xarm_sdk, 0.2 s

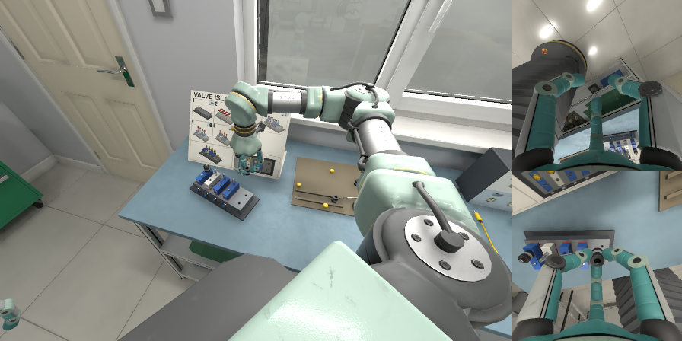R 479 -314 917, 0 0 -100, -98 20 0, 17, tips 0 -16 147, 15 9 147, -14 8 146. L 391 290 960, 0 1 -100, 86 51 0, 41, tips 0 28 146, 25 -14 147, -25 -15 147. Base. Head -38 46. Camera 89 -50 1393, 55 -43 -72, -61 -79 0
right.set_servo_cartesian([479.3, -314.3, 917.1, 179.8, -0.1, -101.6])
right.set_gripper_position(101)
right.move_thumb(0.0, -15.6, 147.1)
right.move_index(15.0, 9.1, 146.9)
right.move_middle(-14.2, 7.9, 146.2)
left.set_servo_cartesian([391.2, 289.9, 959.7, -179.9, -0.4, 120.7])
left.set_gripper_position(248)
left.move_thumb(0.0, 28.2, 146.3)
left.move_index(25.1, -14.0, 146.9)
left.move_middle(-25.2, -14.8, 147.0)
base.move(0.0, 0.0, 0.0)
head.move(-37.7, 45.7)

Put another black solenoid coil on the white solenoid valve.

right.set_servo_cartesian([534.4, -277.6, 924.7, 180.2, -0.3, -102.6])
right.set_gripper_position(11)
right.move_thumb(0.0, -9.3, 144.3)
right.move_index(8.2, 3.9, 143.2)
right.move_middle(-8.6, 4.3, 143.3)
left.set_servo_cartesian([391.2, 290.0, 959.6, -179.9, -0.5, 120.7])
left.set_gripper_position(249)
left.move_thumb(0.0, 28.1, 146.3)
left.move_index(25.0, -13.9, 146.9)
left.move_middle(-25.7, -14.6, 146.8)
